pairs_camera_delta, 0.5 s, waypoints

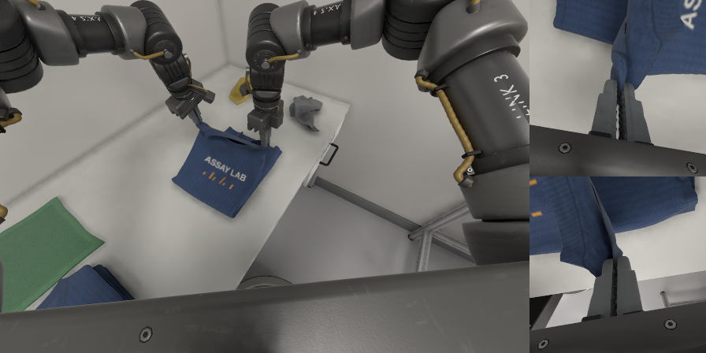R 2 -106 595, -2 62 79, 54 -66 53, 2. L -229 -194 656, -1 36 93, -54 78 -31, 5. Base. Head -5 55. Camera 1351, 0 -57 -82

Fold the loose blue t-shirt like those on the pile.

R: position x=+13 y=-20 z=+7 rotation rx=-0.7 ry=+0.1 rz=-0.1 grip=-2 | L: position x=+13 y=-19 z=+6 rotation rx=+2.8 ry=-0.3 rz=+0.3 grip=+2 | base forward=+0 left=+0 turn_left=+0.0 | head pan=+0.2 tilt=-0.1
